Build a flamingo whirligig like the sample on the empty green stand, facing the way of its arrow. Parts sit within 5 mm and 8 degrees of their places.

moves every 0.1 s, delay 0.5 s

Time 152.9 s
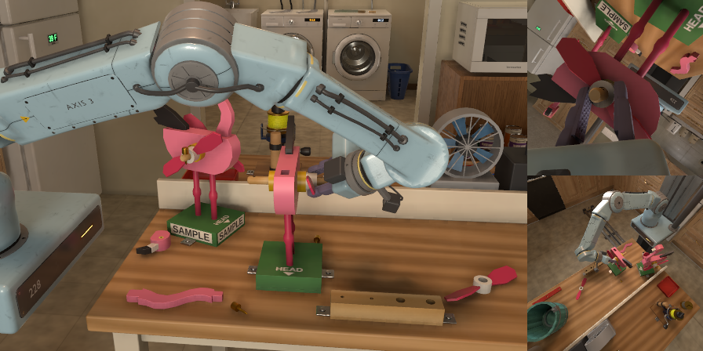C522 R520588452436551557493571430028e481525408

R500500500500500500512
hold
hold
hold
hold
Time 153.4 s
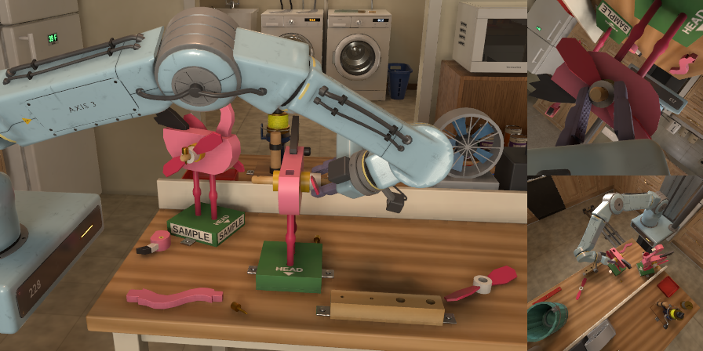C522 R521588452436551557493571430028e482526409

R503498496
R508495491
R517494487500502495500
R525495486500503489500
R534502488499506481503e500498502
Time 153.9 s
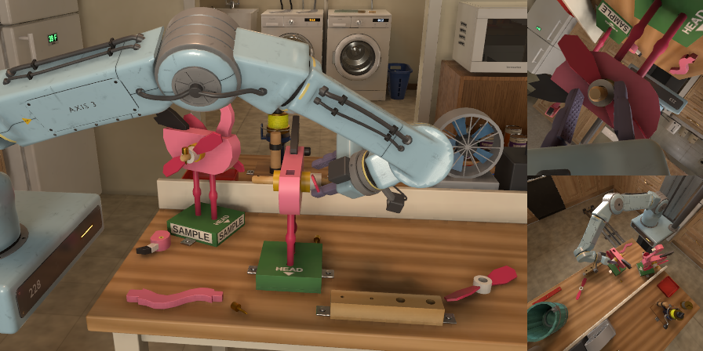C522 R521588452436551557493571430040e482526409

R541514492498508472500e498489508
R545521493496509467500e498484513
R549525492495509465500e499487516
R550527491494508465500e500491517
R551528490492507465500e501496517
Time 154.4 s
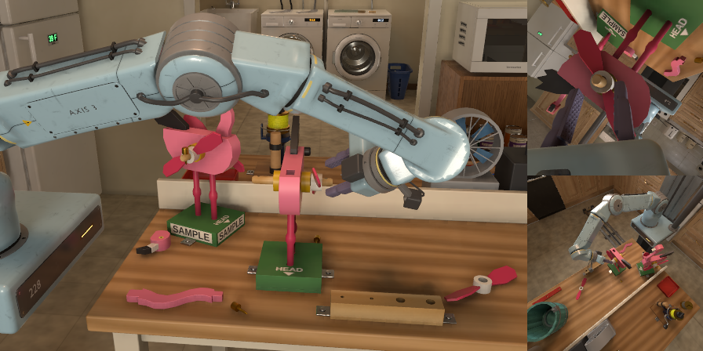C522 R528586447441556559497571430040e482528408

R551528489490508466500e503502517
R550531489489508467500e504508517
R548530489488507467500e506513515
R545529489487507469500e506518513
R539527490487507472500e505521507
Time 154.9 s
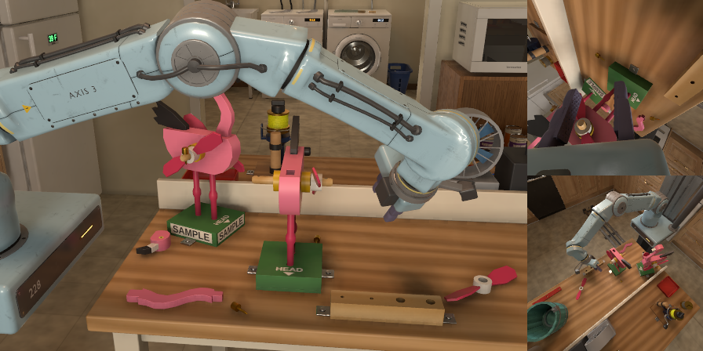C522 R553597442491581558525559423043e482524415

R528522492488506478500
R517515495491505486500
R508507497496503493500
hold
hold
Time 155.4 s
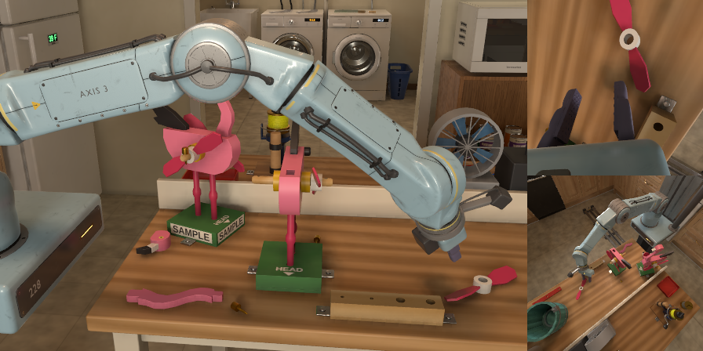C522 R579612436547579539540520410043e485530424

hold
hold
R505506502
R511512504
R512515506
